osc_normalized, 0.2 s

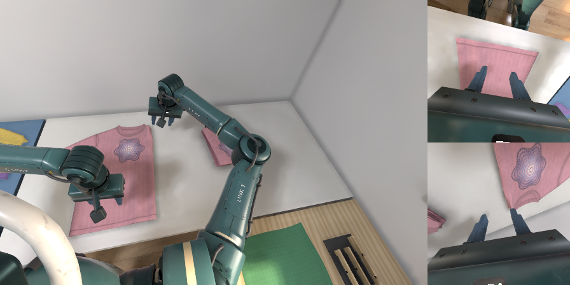R 596 -183 884, 25 21 -94, 3 97 23, 50. L 311 -15 873, 2 8 -100, 3 100 8, 50. Base. Camera 50 -209 1444, 58 -21 -78, -22 -97 10

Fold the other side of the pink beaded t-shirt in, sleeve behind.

[-0.144, -0.052, 0.039, -0.077, 0.047, 0.012, 0.09, 0.080, 0.180, 0.047, -0.047, -0.012, -0.001, 0.10, 0.000, 0.000, 0.000]
